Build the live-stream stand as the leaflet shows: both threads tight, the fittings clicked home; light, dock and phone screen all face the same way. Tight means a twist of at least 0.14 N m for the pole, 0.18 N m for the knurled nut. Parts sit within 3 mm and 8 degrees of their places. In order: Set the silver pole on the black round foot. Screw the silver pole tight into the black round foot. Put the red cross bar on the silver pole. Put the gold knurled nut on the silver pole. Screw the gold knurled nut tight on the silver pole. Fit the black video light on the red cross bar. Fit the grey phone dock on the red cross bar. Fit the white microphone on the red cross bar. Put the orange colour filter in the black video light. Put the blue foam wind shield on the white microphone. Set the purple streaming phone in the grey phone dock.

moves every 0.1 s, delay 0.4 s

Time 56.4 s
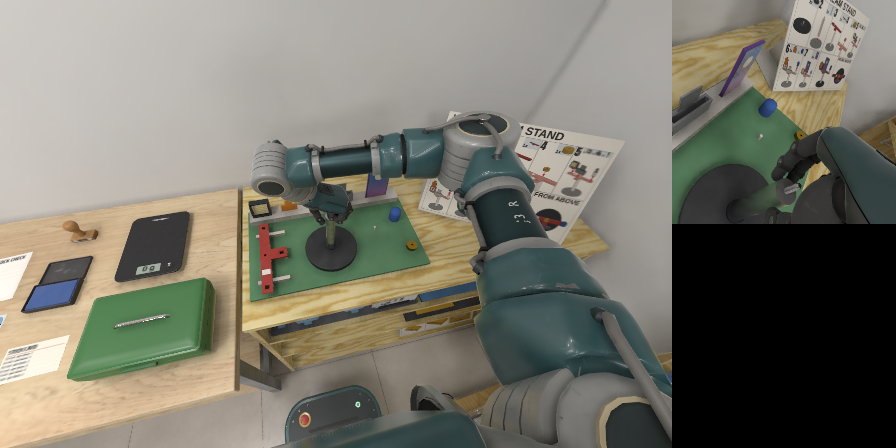C553 R493627346500600499594501533026t515526624i524567625m506566626r490543556l478542551e548564328 E487553

R500499499500466500500l500500502e516481498
R500499498500449499500r500500502
R500499498501444499500r500500502e535482491
R500500498500443500500l501500501
R499499499500443500500r500499501e550490482
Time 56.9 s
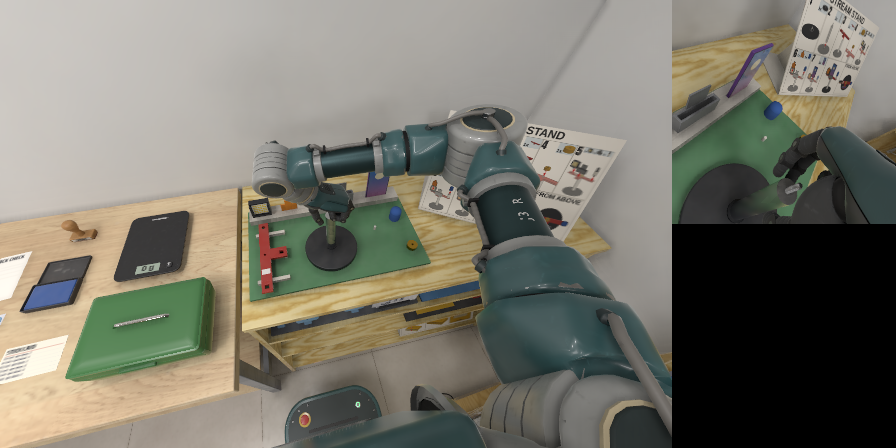C553 R493626346500600499589501545034t515523624i524571625m506571626r490541563l478540557e549561328 E487553

R499499499500443500500e551492478
R499499499500443500500l500499501
R499499498500446500500e543494475
R499499499500451501500
R499500499500455501500e519489485
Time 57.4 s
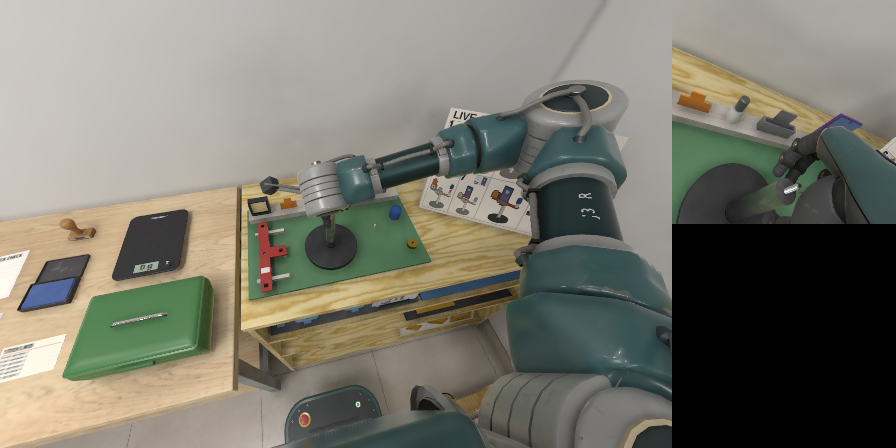C553 R493625346501600499507501600034t515522624i524571625m506571626r490541566l479540559e568552323 E487553

R499500500500462501500
R499499501500469501500
R499499500500472501500
R500499500500473500500e496492501
R500499500500472500500
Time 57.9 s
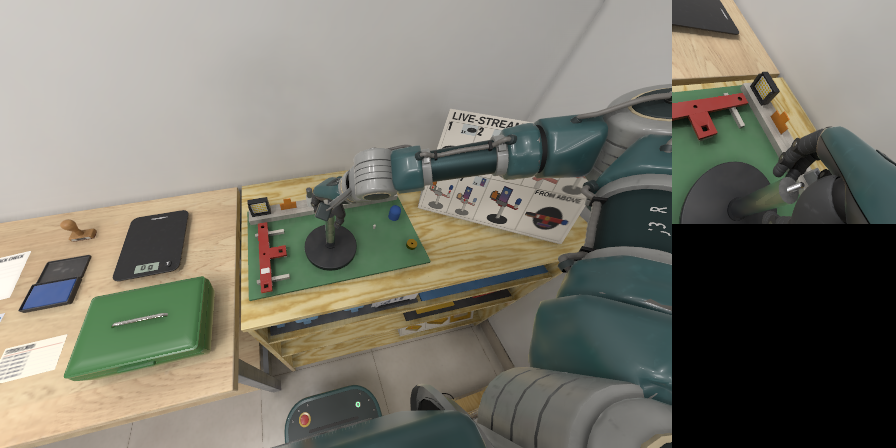C553 R493626346501600500425501566034t515522624i524571625m506571626r490540566l478539560e585548313 E487553

R499499500500471500500
R499500498500471500500
R499500498500470500500
R499500498500462500500e485517512
R499499498500453500500
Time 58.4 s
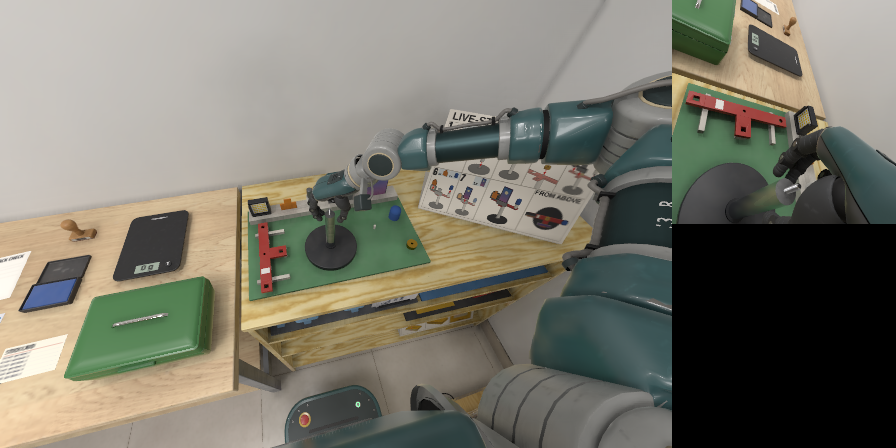C553 R493625346500600500402500521034t515522624i524571625m506571626r490540566l478539560e586544312 E487553

R498499499500447500500
R498500499500444500500e458512522
R498500498500443499500
R499499498501443499500e450501519
R500500498501443499500
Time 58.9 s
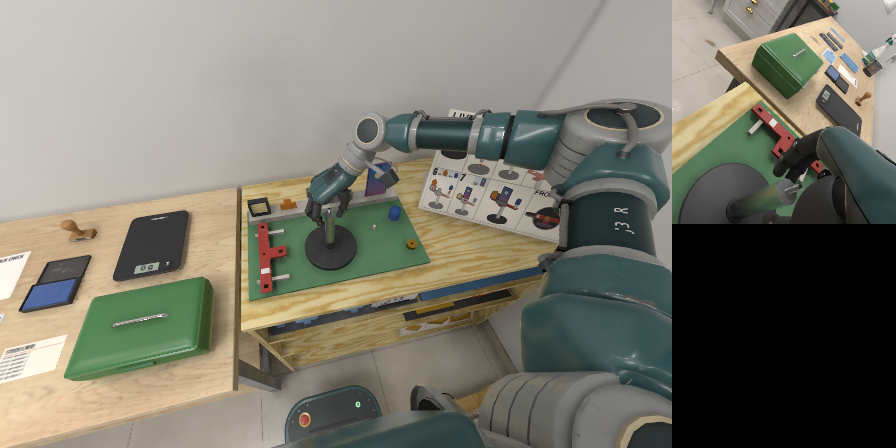C553 R493625346500600500412500453034t515522624i524571625m506571626r490540566l478539560e580554317 E487553

R500499499501442498500e454497511
R500500499501442498500
R499499500501443498500e464493505
R500500499501460498500
R500499499501482498500
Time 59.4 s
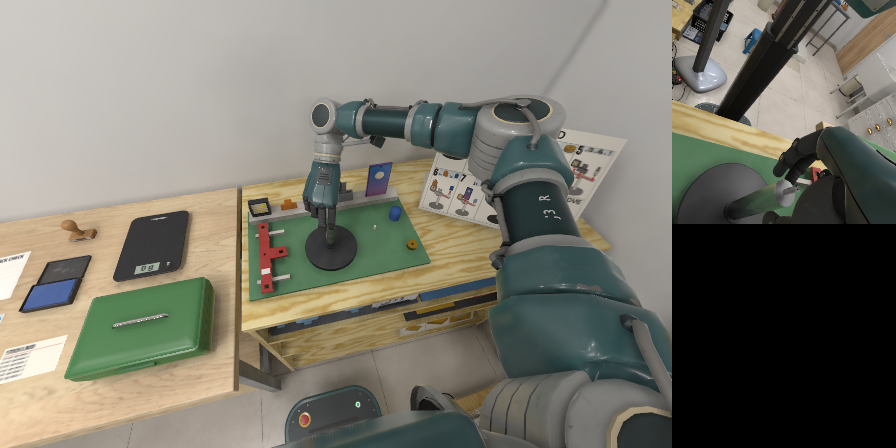C553 R493626345498600499496499400034t515522624i524571625m506571626r490540566l478539560e557558326 E487553

hold
R500500500
Rt500501500i500499500m500498500
Rt500507500i500493500m500494500
Rt500510500i500490500
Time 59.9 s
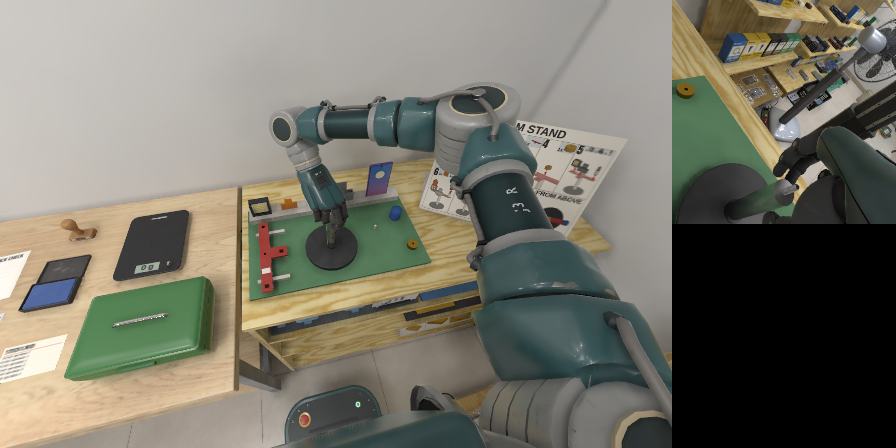C553 R493625346499600499560500420034t515522624i524571625m506571626r490540566l478539560e544555329 E487553

Rt500505500i500494500m500494500
Rt500499500i500496500m500494500
Rt501504499i499498499m500498499l501500499
Rt501510497i499496498m500498498r500500497l501501498
Rt501512497i499496498m500498498l501500497
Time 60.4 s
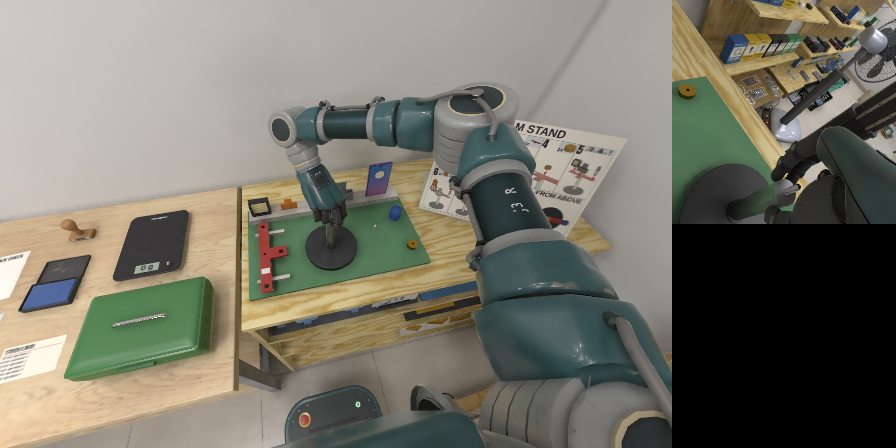C553 R493625346499600499560500420021t515529625i524564626m506566626r490540566l478539560e543555329 E487553

Ri499495499m500497499r500500497l501500497
R500499498500516500500t501509498r500500497l501500497
R500499498500539501500m500496499r500500497
R500500498500553501500t501510498r500500497l500500498
R500500498500556500500t502511497i499494498r500501497l500500498e535502494
R499500498500557500500t503513496m500496498l500500498
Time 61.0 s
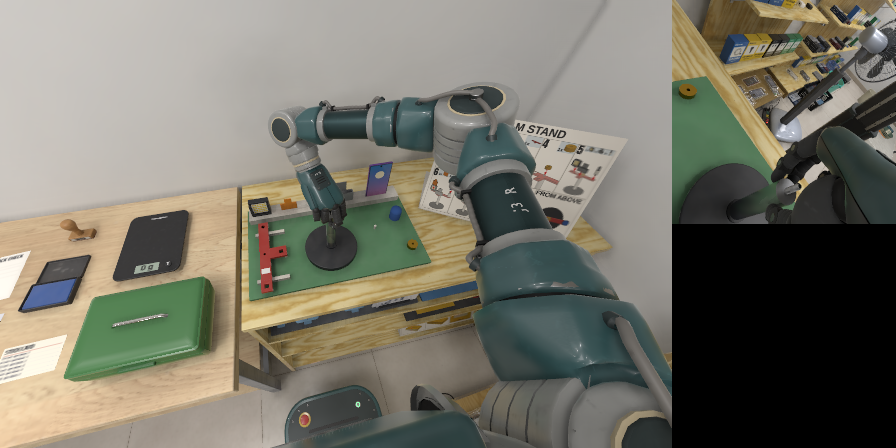C553 R493626346500600499560500420019t515530624i524563625m506563625r490540563l479539557e543555329 E487553

R499500499501557501500t503514496i499494498m500495498r500501498l500501498e546499487
R499500498501557501500r500501498
R499500498500557501500i499493498l500501499
R499500499500556501500r500501499l500501499
R499500499501555501500
